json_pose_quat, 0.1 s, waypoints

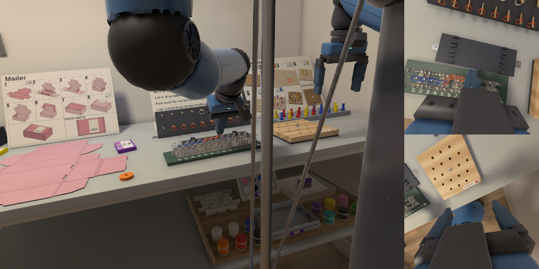R 435 -187 164, 14 0 -99, 0 -100 0, 94. L 457 149 63, 52 18 -84, 32 -95 0, 0. Base. Camera -223 172 250, 96 5 -28, 2 -100 -8
{"right": {"position": [0.435, -0.187, 0.164], "rotation": [0.001, 0.997, 0.002, 0.071], "gripper": 0.094}, "left": {"position": [0.457, 0.149, 0.063], "rotation": [0.048, -0.946, -0.153, -0.280], "gripper": 0.000}, "base": [0.000, 0.000, 0.000]}

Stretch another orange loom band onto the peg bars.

{"right": {"position": [0.435, -0.187, 0.163]}, "left": {"position": [0.460, 0.148, 0.062], "rotation": [0.037, -0.960, -0.156, -0.228]}}
